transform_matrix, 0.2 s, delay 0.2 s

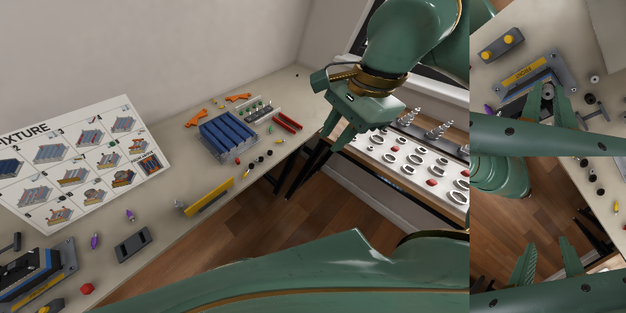R 308 -290 297, 0 0 -100, 100 -3 0, 34. L 226 540 99, -1 0 -100, 34 94 -1, 17. Base. Camera 126 -19 552, 59 -15 -80, -25 -97 0
right matrix: 0.027 1.000 0.003 0.308 1.000 -0.027 -0.005 -0.290 -0.005 0.003 -1.000 0.297; gripper: 0.034
left matrix: -0.941 0.338 -0.010 0.226 0.338 0.941 -0.002 0.540 0.009 -0.005 -1.000 0.099; gripper: 0.017
base: 0.000 0.000 0.000

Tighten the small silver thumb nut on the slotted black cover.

left matrix: -0.534 0.846 -0.010 0.226 0.846 0.534 -0.003 0.540 0.003 -0.010 -1.000 0.100; gripper: 0.031
